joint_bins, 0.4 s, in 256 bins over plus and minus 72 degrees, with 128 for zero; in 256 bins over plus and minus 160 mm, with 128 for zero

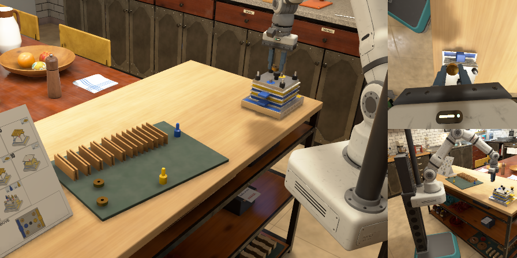R joints 4 34 95 0 50 -133, 626 -39 197, 0 0 -100, 77 63 0, 29. Torso joints 550. Base. Camera -692 854 775, 80 -36 -48, -38 -92 5

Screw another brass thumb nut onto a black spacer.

134 136 124 128 126 115 1 128 128 128 128
